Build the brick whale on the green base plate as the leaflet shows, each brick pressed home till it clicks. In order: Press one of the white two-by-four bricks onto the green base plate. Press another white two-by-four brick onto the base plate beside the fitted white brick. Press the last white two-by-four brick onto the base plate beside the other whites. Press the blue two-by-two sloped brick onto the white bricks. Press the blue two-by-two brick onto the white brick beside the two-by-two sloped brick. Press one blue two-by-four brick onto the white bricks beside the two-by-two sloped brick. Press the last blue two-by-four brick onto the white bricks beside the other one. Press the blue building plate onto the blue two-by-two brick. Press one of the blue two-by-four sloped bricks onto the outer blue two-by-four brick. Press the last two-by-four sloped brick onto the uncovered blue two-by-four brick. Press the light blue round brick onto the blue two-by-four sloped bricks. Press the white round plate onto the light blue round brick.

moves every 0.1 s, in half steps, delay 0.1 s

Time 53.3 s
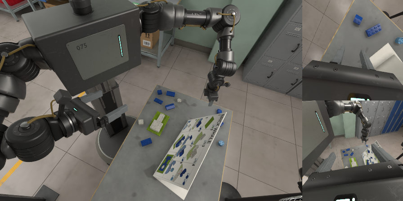C555 R473599318563531572578478441110e381615252 L602702390517598499496500400046e591594437

L595550496501520501500
L580560491500520500500e500542459
L562566487500520500500e498550456
L546566489500516500500e496552452
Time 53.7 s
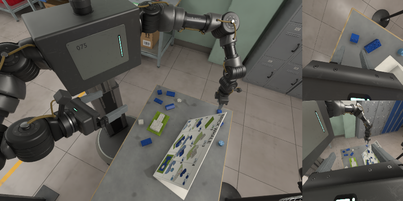C555 R473599318563531571578478441110e381615252 L621713390515599497483500402046e592599432

L529552489500512500500
L518534492499508499500
L507514496
L501504499
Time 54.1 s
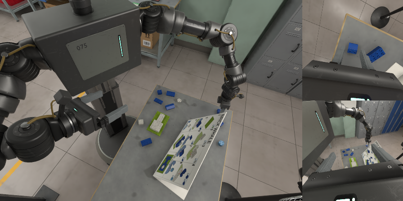C555 R473599318563531571578478441110e381615252 L627722388515599496475500403046e591607425

hold
hold
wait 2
L500512500
L501524499
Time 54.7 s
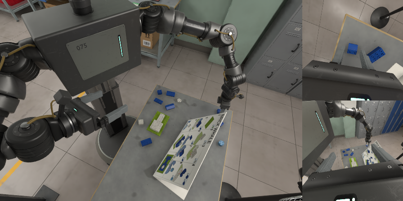C555 R473599318563531572578478441110e381615252 L627723388515599496475500403046e591608424

L501530499
L500528497
L500522500
L499512501
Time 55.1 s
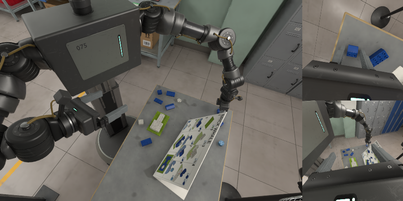C555 R473599318563531572578478441110e381615252 L627728388515599496475500403046e590612422

L499504501
hold
L500500500500498500460
L500500500500498500460
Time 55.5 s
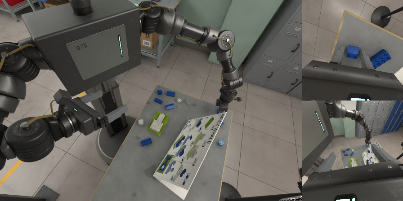C555 R473599318563531572578478441110e381615252 L627729388515599496475500403046e589613421

L500500500500500500460
L500500500500500500468
hold
hold
hold
